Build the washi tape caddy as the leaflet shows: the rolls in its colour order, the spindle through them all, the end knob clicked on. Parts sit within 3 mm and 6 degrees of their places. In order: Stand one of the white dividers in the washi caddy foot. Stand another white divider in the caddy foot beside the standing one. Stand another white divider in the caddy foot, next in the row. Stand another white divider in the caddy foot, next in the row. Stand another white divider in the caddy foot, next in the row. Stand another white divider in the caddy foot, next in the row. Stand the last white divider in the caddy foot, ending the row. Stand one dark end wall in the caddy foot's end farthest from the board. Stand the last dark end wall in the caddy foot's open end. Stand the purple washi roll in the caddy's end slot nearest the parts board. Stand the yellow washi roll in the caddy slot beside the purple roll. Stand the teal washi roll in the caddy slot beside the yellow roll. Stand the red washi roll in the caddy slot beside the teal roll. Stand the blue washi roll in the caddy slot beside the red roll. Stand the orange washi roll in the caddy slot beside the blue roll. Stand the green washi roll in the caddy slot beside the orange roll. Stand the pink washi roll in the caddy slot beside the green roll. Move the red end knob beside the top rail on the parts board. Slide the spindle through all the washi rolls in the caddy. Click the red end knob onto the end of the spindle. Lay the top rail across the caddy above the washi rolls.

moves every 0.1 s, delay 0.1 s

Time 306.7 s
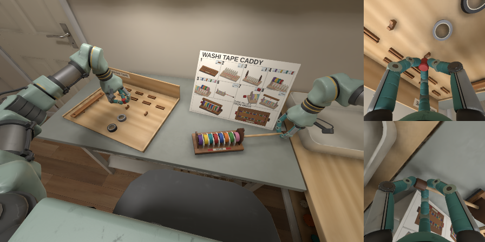C550 R609625340493600500401493493021t500472647i512507649m489508649e629545274 L424617385512598514436519426016t500516645i514492646m486492646e386569313 E512550

R494498499
R496499499
R498499499
hold
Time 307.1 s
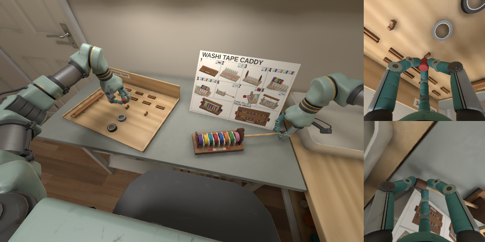C550 R608625340493600500401493493021t500472647i512507649m489508649e629545275 L424617385512598514436519426016t500516645i514492646m486492646e386569313 E512550

hold
R491499497
R481498497
R471498496
R465498496
